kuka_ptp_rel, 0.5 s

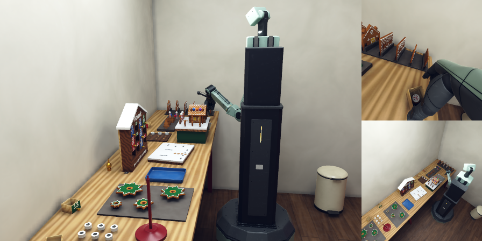R joints -55 13 110 -30 -95 64, 468 401 926, 6 24 -97, 97 -25 0, 71, tips 20 -6 149, 20 117 151, 8 52 90, -13 49 80. Torso joints 665. Base. Camera -2170 210 1611, 95 15 -28, 15 -99 -2

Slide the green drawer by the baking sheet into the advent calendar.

PTP_REL {A1 8.00, A2 -5.38, A3 6.31, A4 14.86, A5 10.14, A6 -13.19}
GRIP(50.6)
SET_thumb({thumb_x -0.4, thumb_y 11.7, thumb_z 0.1})
SET_index({index_x -0.3, index_y -13.8, index_z 0.6})
